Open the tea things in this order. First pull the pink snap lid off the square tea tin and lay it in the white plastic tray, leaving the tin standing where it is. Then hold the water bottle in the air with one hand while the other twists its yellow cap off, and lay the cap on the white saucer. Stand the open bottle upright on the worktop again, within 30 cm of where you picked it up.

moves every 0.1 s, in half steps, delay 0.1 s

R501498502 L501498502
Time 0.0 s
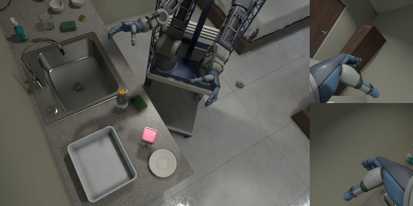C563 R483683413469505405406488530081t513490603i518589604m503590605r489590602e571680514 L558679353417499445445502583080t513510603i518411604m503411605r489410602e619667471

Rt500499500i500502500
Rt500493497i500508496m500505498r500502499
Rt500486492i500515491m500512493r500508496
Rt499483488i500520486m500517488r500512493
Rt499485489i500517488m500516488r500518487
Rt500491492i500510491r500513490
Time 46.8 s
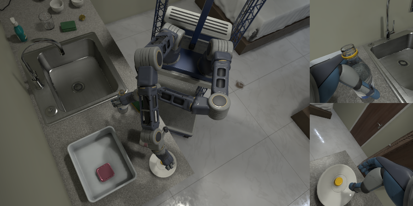C563 R540779311505600505566500425046t513510604i518569605m503569606r489569602e511691396 L481780394463584540580507559080t513512603i518410604m503410605r489410602e594725361

L503500501
L505500497
L513496487
L522488472
L533480458
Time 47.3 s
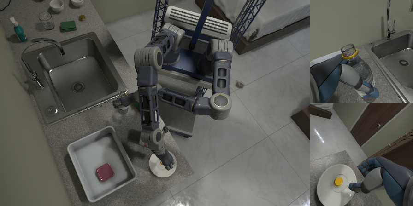C563 R540779311505600505566500425046t513510604i518569605m503569606r489569602e511691396 L483779391463584540580507559080t512511603i518410604m503410605r489410602e597723360

L538474448
L540464447
L538454448
L532454456
L523464469
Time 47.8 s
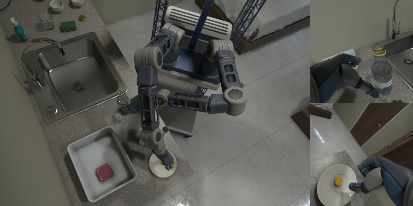C563 R540779311505600505566500425046t513510604i518569605m503569606r489569602e511691396 L492771378463584540580507559080t512511603i518410604m503410605r489410602e607711361

L514478484
hold
L501496502
hold
hold
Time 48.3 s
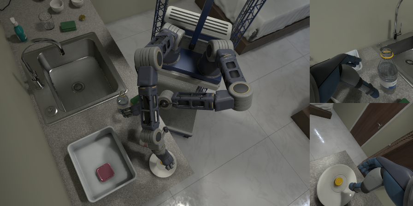C563 R540779311505600505566500425046t513510604i518569605m503569606r489569602e511691396 L495767375463584540580507559080t512511603i518410604m503410605r489410602e611703364

hold
R501498502 L501498502
hold
hold
hold
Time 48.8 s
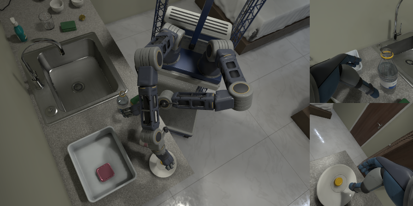C563 R541779311505600505566500425046t513510604i518569605m503569606r489569602e512691396 L495767375463584540580507559080t512511603i518410604m503410605r489410602e611703364

hold
hold
hold
hold
hold
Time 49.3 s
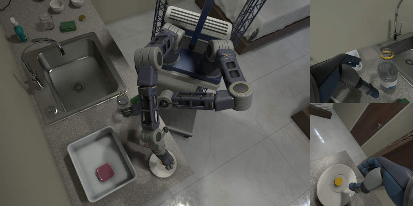C563 R541779311505600505566500425046t513510604i518569605m503569606r489569602e512691396 L495767375463584540580507559080t512511603i518410604m503410605r489410602e611703364

done
